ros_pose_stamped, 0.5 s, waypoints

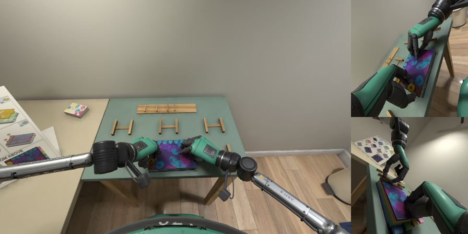R 360 -33 36, 35 55 -76, 38 65 66, 0, tips 14 49 121, 23 53 126, 3 53 127, -13 47 122, -27 49 109. L 321 89 46, 0 0 -100, -80 60 0, 19, tips 14 -27 124, 24 -63 125, 4 -59 125, -10 -43 55, -22 -42 51. Base. Head 0 48. Camera 96 0 566, 64 0 -77, 0 -100 0
right_pose: {position: {x: 0.3602, y: -0.0327, z: 0.0365}, orientation: {x: 0.251, y: 0.902, z: 0.334, w: 0.103}}
right_gripper: {position: 0.0000}
right_thumb: {thumb_x: 0.0139, thumb_y: 0.0494, thumb_z: 0.1212}
right_index: {index_x: 0.0226, index_y: 0.0527, index_z: 0.1264}
right_middle: {middle_x: 0.0033, middle_y: 0.0527, middle_z: 0.1265}
right_ring: {ring_x: -0.0127, ring_y: 0.0469, ring_z: 0.1216}
right_little: {little_x: -0.0274, little_y: 0.0489, little_z: 0.1093}
left_pose: {position: {x: 0.3213, y: 0.0885, z: 0.0460}, orientation: {x: -0.446, y: 0.895, z: 0.000, w: 0.001}}
left_gripper: {position: 0.0191}
left_thumb: {thumb_x: 0.0138, thumb_y: -0.0273, thumb_z: 0.1236}
left_index: {index_x: 0.0241, index_y: -0.0634, index_z: 0.1253}
left_middle: {middle_x: 0.0044, middle_y: -0.0594, middle_z: 0.1254}
left_ring: {ring_x: -0.0099, ring_y: -0.0432, ring_z: 0.0555}
left_little: {little_x: -0.0218, little_y: -0.0419, little_z: 0.0508}
base: {forward: 0.0000, left: 0.0000, turn_left: 0.000}
head: {pan: -0.002, tilt: 0.834}

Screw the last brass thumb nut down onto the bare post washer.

right_pose: {position: {x: 0.3603, y: -0.0340, z: 0.0252}, orientation: {x: 0.254, y: 0.905, z: 0.327, w: 0.097}}
right_thumb: {thumb_x: 0.0159, thumb_y: 0.0481, thumb_z: 0.1224}
right_index: {index_x: 0.0209, index_y: 0.0442, index_z: 0.1235}
right_middle: {middle_x: 0.0041, middle_y: 0.0463, middle_z: 0.1243}
right_little: {little_x: -0.0274, little_y: 0.0488, little_z: 0.1093}
left_pose: {position: {x: 0.3211, y: 0.0885, z: 0.0456}, orientation: {x: -0.771, y: 0.637, z: 0.002, w: 0.000}}
left_gripper: {position: 0.0328}
left_thumb: {thumb_x: 0.0151, thumb_y: -0.0229, thumb_z: 0.1242}
left_index: {index_x: 0.0241, index_y: -0.0688, index_z: 0.1253}
left_middle: {middle_x: 0.0053, middle_y: -0.0723, middle_z: 0.1244}
left_ring: {ring_x: -0.0098, ring_y: -0.0410, ring_z: 0.0627}
left_little: {little_x: -0.0214, little_y: -0.0398, little_z: 0.0570}
base: {forward: 0.0000, left: 0.0001, turn_left: 0.000}
head: {pan: -0.005, tilt: 0.833}
